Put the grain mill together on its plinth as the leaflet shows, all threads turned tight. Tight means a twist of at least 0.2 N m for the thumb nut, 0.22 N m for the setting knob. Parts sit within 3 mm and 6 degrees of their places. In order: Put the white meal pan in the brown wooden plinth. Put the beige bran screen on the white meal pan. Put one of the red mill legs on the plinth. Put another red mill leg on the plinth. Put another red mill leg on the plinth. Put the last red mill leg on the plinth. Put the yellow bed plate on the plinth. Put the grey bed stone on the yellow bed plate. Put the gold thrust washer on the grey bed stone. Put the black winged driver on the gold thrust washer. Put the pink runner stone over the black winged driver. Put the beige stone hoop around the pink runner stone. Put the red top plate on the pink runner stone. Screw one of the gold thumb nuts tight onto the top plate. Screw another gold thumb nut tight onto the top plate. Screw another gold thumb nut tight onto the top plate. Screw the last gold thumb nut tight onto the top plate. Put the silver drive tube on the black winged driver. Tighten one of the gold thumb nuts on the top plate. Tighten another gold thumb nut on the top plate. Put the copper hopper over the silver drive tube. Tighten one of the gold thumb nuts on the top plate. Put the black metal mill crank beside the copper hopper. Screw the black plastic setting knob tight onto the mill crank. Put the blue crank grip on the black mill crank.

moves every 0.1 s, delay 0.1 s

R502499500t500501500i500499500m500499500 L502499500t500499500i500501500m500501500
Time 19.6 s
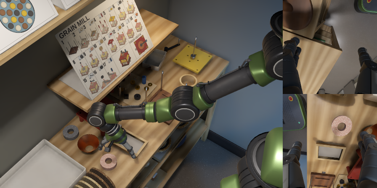C550 R477825449500600500406500534126t500425646i512574647m488574647e542740445 L439825332500600500594500466126t500575645i512426647m488426647e505740335

R502501501500506502500t500505500i500495500m500495500 L500504505502495504500t500495500i500505500m500505500
R501505501501514504500 L498512512505488509500t500495500i500505500m500505500
R502507503502524507500t500504500i500496500m500496500 L498516521507478513500t500495500i500505500m500505500
R502508504503532509500t500504501i500498501m500498501 L501515528508470515500t500496501i500503501m500503501
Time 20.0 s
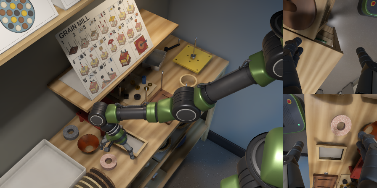C550 R477826449497600501411496546121t500430646i512568647m488568647e545743445 L438828335492600504597508477121t500570646i512432647m488432647e508743334

R506504507503538509500t500513503i500491502m500491502 L506507533508464514500t500487503i500509502m500509502
R509499510503542508500t500504501i500497501m500497501 L513497535508461512500t500496501i500503501m500503501
R513491512502544506500t500509501i500493501m500493501 L520485536508459509500t500491501i500507501m500507501
R517485514501545505500t500495498i500504498m500504498 L527475537508458507500t500506498i500496499m500496499
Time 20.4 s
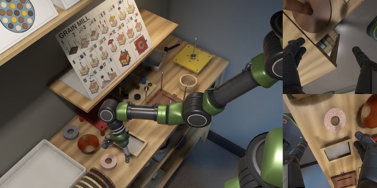C550 R478827451490599508437488576108t500438648i512563648m488563648e554750445 L440830345477597505596522515108t500562648i512437648m488437648e518751335

R520479516499545504500t500494498 L533466536508460504500i500496498m500496498
R523474517499545504500 L537460534508462502500
R525470519498545504500t500496499 L538455532508466500500
R527468519498545505500 L539452530508469498500
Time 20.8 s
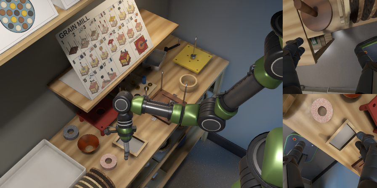C550 R484820457491599513484486598116t500433646i512567647m488567647e569758446 L450819357471596501578523558116t500567646i512434647m488434647e536760336

R528466520498545505500 L538450527508472497500i500499500m500499500
R529464520498545505500 L538449525508474496500
R529463520499544505500 L537448523508477496500
R530462520499544506500 L537448522508479495500
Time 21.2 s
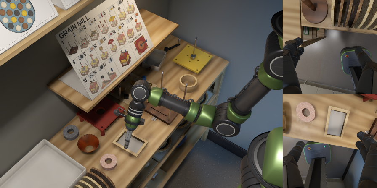C550 R493809464492599515536489593118t500432646i512567646m488567646e584763444 L462802366473596500555515582118t500568646i512433646m488433646e549764336

R530462521500544506500 L536449521508481495500
R530461521500545506500 L535450519508483495500
R530461521501545506500 L531456516507486496500
R530460520502545506500 L524464512505489496500
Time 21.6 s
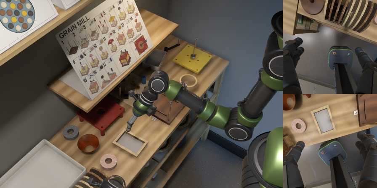C550 R503796471494598518578493562118t500432646i512567646m488567646e595765441 L474785373478597504536505593118t500568646i512433646m488433646e556765336

R530461520503544505500 L516477508503493497500
R529462520504543505500 L509488503
R525467518504538504500
R520473514504531503500
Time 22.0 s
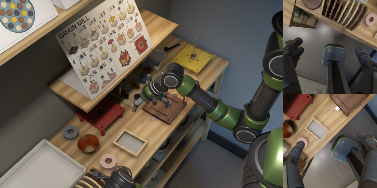C550 R513783478498597523599498516118t500432646i512567646m488567646e602766438 L479777376480598505528501596118t500568646i512433646m488433646e557765336

R514481509503520502500
hold
R504496501501504500500
L501499500
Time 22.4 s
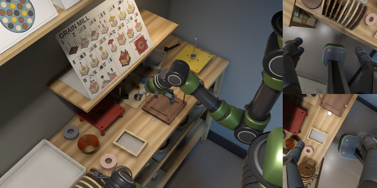C550 R517777482501597526600500494118t500432646i512567646m488567646e603766438 L479777376480598505528500596118t500568646i512433646m488433646e558765336

hold
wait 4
R502499499 L502499499
hold
hold
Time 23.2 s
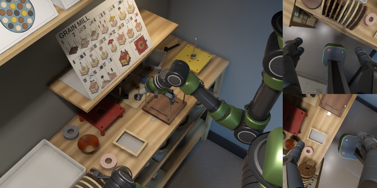C550 R517777482502597526600500493118t500432646i512567646m488567646e603766438 L479777376480598505529500596118t500568646i512433646m488433646e558765336

hold
hold
B500497499
B502490495
L501499501 B503479489
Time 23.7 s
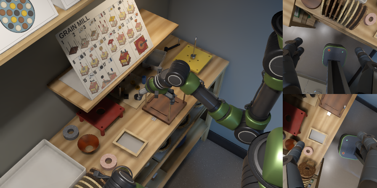C550 R518777482502596526600500493118t500432646i512567646m488567646e604766438 L480777376480598506529500596118t500568646i512433646m488433646e558765336

R502501504499500500500 B505468484
B506459479
R503501506 B507451475
B508445472
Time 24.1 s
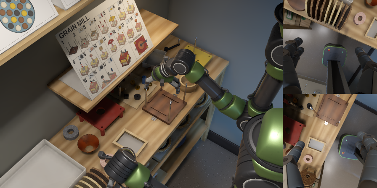C550 R526777501504597526599500488118t500432646i512567646m488567646e609766450 L482777397481598507534500594118t500568646i512433646m488433646e558765351

B508440470
B508437468
B508435467
B509436467
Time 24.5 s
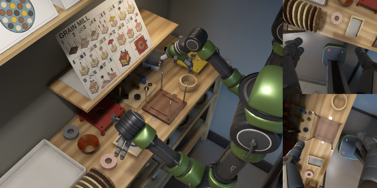C550 R544777533506597525598500478118t500432646i512567646m488567646e621766474 L491777434481598508542500591118t500568646i512433646m488433646e562765379

B509438468
B508442470
B507448473
B506456477
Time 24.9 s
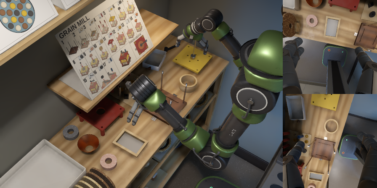C550 R565777565508597524595500470118t500432646i512567646m488567646e636766499 L503777471482598510550501586118t500568646i512433646m488433646e568765410

B505464482
B504473487
B503484491
B501494496
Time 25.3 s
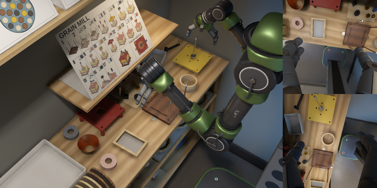C550 R577777580509597524594500465118t500432646i512567646m488567646e646766513 L511777490482598510555501584118t500568646i512433646m488433646e574765428

hold
hold
hold
hold
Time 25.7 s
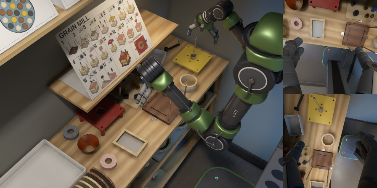C550 R577777580509597524594500465118t500432646i512567646m488567646e647766514 L511777490483598511555500584118t500568646i512433646m488433646e574765430

hold
hold
hold
hold
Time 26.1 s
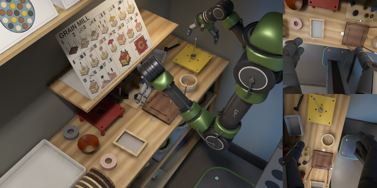C550 R578777581509597524593500464118t500432646i512567646m488567646e647766514 L511777491483598511555501584118t500568646i512433646m488433646e574765430

hold
hold
R501503499e499504501 L501503499e499503500
R501509500e499509501 L501509500e499509500
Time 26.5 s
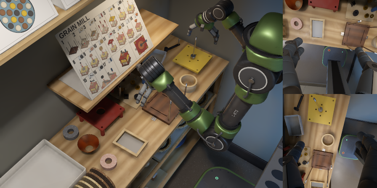C550 R578777581509597524593500464118t500432646i512567646m488567646e647766514 L511777491483598511555500584118t500568646i512433646m488433646e574765430

R501517500e499517501 L501516500e499517501
R501523500e500523500 L501523500e500523500
R501529499e501526499 L501529499e501526499
R501531499e502527499 L501532499e502527499
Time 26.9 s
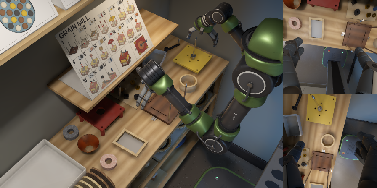C550 R578783581509597524593500464118t500432646i512567646m488567646e647770514 L511783491483598511555500584118t500568646i512433646m488433646e574770430

R501530499e501527499 L501530499e501527499
R501527499e500527500 L501527499e500527500
R501526499e499527501 L501526500e499527501
R501526500e499527501 L500526500e499527501
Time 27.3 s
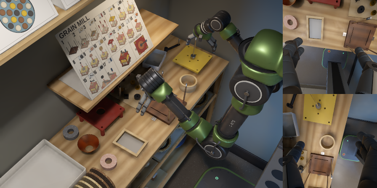C550 R578793581509597524593500464118t500432646i512567646m488567646e648779514 L511793491483598511555500584118t500568646i512433646m488433646e575779429

R500527500e499527500 L500527500e499527501
R500527500e499527500 L500526499e499527500
R501527499e500527500 L501526499e500527500
R501526499e499527500 L501526499e500527500
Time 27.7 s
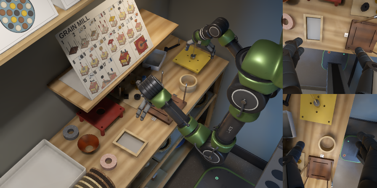C550 R578803581509597524593500464118t500432646i512567646m488567646e648789514 L511803491483598511555500584118t500568646i512433646m488433646e575788429

R501526499e500527500 L501527499e500527500
R501526499e499527501 L501526499e500527500
R501526499e499527501 L501526499e499527500
R501526499e499527501 L501526500e499527501
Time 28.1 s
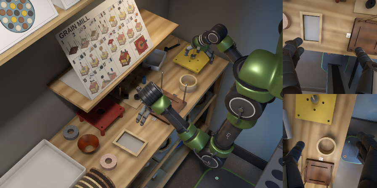C550 R578812581509597524593500464118t500432646i512567646m488567646e648798514 L511812491483598511555500584118t500568646i512433646m488433646e575797429

R501524500e498527501 L501524500e498527501
R501520500e497527503 L501520500e497526502
R500514500e496521503 L501514499e497520502
hold
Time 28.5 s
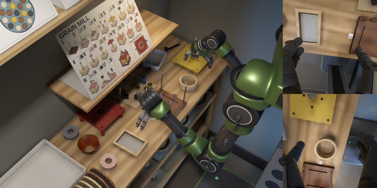C550 R578820581509597524593500465118t500432646i512567646m488567646e648807514 L511820491483598511555500584118t500568646i512433646m488433646e575806430

R501502499
hold
L501500499
hold
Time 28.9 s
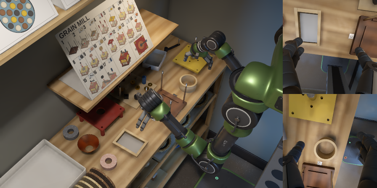C550 R578821581509597524593500464118t500432646i512567646m488567646e647810514 L511821491483598511555500584118t500568646i512433646m488433646e574809430

hold
R487506507502500502500
R474511515503499504500
R459517523505499506500
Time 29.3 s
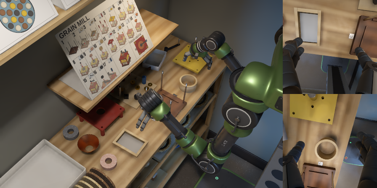C550 R576822582508597525593501464118t500432646i512567646m488567646e647810514 L511821491483598511555500584118t500568646i512433646m488433646e574809430

R452520528506498507500
R447523530507498508500
R446523532507498508500
R446523532507498508500
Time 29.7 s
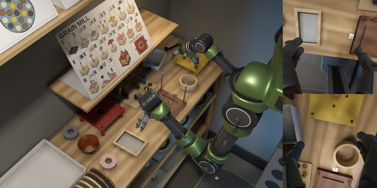C550 R557830593500595532594511467118t500432646i512567646m488567646e639809521 L511821491483598511555500584118t500568646i512433646m488433646e574809430

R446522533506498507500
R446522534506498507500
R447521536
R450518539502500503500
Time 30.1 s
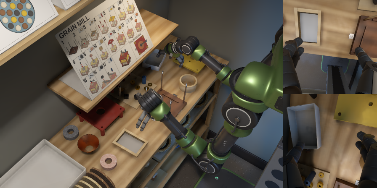C550 R541836603494593537593519469118t500432646i512567646m488567646e631807526 L511821491483598511555500584118t500568646i512433646m488433646e574809430

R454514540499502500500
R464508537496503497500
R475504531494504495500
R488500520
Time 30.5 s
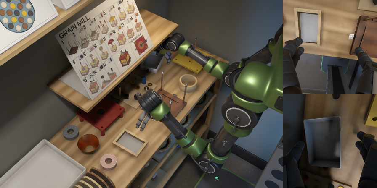C550 R526841616495593535593517467118t500432646i512567646m488567646e616800537 L511821491483598511555500584118t500568646i512433646m488433646e574809430

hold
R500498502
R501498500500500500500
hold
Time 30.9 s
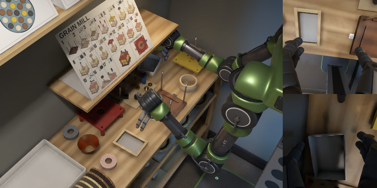C550 R524841619499595532593514465118t500432646i512567646m488567646e610795542 L511821491483598511555500584118t500568646i512433646m488433646e574809430

hold
R496501491500499501500
R492501482501498502500
R487501474
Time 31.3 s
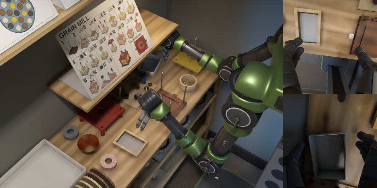C550 R523841618498595532593514465118t500432646i512567646m488567646e610795542 L511821491483598511555500584118t500568646i512433646m488433646e574809430

R484499473
R483498477499501500500
R485497482499502498500
R490497490
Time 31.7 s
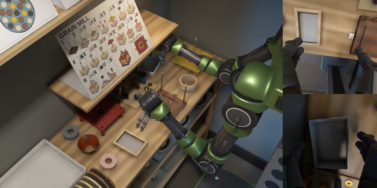C550 R517841609498595532593514465118t500432646i512567646m488567646e608796539 L511821491483598511555500584118t500568646i512433646m488433646e574809430

R495498495499501499500
hold
hold
hold
